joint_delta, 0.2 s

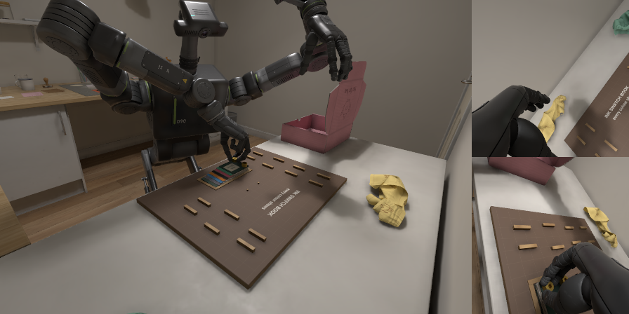R joints 149 21 -120 125 91 -28 40, 410 42 806, -1 0 -100, 41 91 0, 5, tips 11 37 124, 23 52 123, 4 62 126, -11 43 56, -22 42 51. L joints 148 45 -85 94 92 -97 50, 540 210 1068, 0 0 -100, -100 0 0, 96, tips 15 12 123, 21 -106 124, 4 -106 125, -13 -107 122, -28 -104 102. Torso joints 94. Camera 1016 -289 1121, -79 44 -42, 47 88 4

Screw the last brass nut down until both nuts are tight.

R398544589447649431183503t501499500i500503501m500502500r500500500l501499501 L503498501496501498498500 T498
